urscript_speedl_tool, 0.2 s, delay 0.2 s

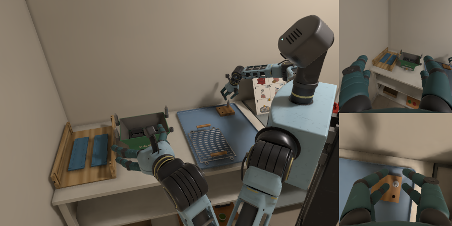R 340 794 1403, -15 91 40, 94 0 34, 27, tips 19 -22 131, 19 22 131, -19 22 131, -19 -21 131. L -101 407 488, -49 21 85, 86 -6 51, 112, tips 19 66 131, 19 -66 131, -19 -66 131, -19 66 131. Base. Camera 897, -3 54 84, 100 6 0

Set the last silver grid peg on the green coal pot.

speedl(in_tool([-0.024, 0.000, 0.055, 0.00, 0.00, 0.00]), a=5) # right
rq_move(192) # right
set_thumb([0.000, 0.000, 0.000]) # right
set_index([0.000, 0.000, 0.000]) # right
set_middle([0.000, 0.000, 0.000]) # right
set_ring([0.000, 0.000, 0.000]) # right
speedl(in_tool([0.000, 0.000, 0.000, 0.00, 0.00, 0.00]), a=5) # left
rq_move(0) # left
set_thumb([0.000, 0.000, 0.000]) # left
set_index([0.000, 0.000, 0.000]) # left
set_middle([0.000, 0.000, 0.000]) # left
set_ring([0.000, 0.000, 0.000]) # left
set_base([0.000, 0.000, 0.00])
